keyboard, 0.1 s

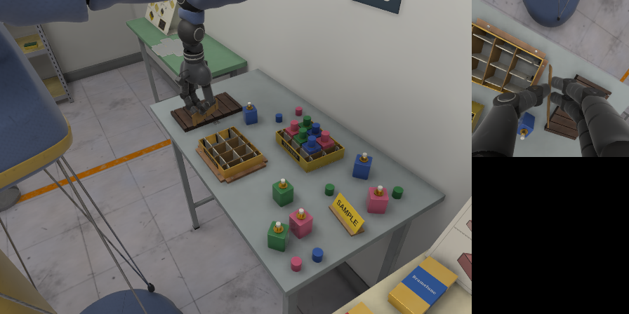R -171 611 977, -6 100 4, -80 -7 60, 0, tips 0 -10 176, 15 9 178, -15 9 177. Base. Camera 748, -5 65 76, 100 8 0

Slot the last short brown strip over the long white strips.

> d6 f2 s8 e4
